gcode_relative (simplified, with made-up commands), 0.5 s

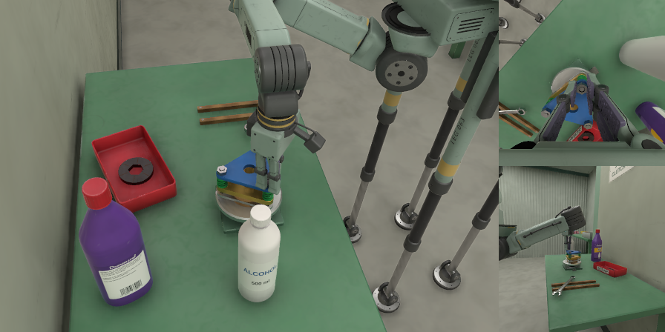R 610 213 143, 0 0 -100, 72 69 0, 17. Base. Camera 847 765 816, -22 -64 -73, -95 31 2

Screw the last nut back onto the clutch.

G91 G1 X4.8 Y1.0 Z-0.2 A-0.1 B0.1 C-57.0 S12.2
